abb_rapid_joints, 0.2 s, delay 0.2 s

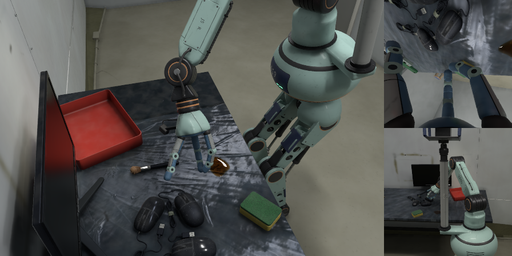R joints -27 48 86 -122 -38 -41, 481 417 873, -4 62 -78, -94 -29 -19, 63, tips 0 -98 139, 9 5 146, -9 5 146. Torso joints 278. Camera 632 981 1544, -17 -72 -67, -97 24 -2
MoveAbsJ [-26.7,47.5,85.8,-122.2,-38.4,-41.2], vmax, fine, tool0;
g_MoveTo 63.2;
Set_thumb [0.0,-98.1,139.0];
Set_index [9.0,5.3,146.4];
Set_middle [-8.9,5.3,146.4];
Set_torso [278.0];

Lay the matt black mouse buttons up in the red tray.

MoveAbsJ [-24.8,57.8,72.3,-123.6,-50.3,-30.5], vmax, fine, tool0;
g_MoveTo 62.7;
Set_index [8.8,5.1,146.3];
Set_middle [-8.8,5.1,146.3];
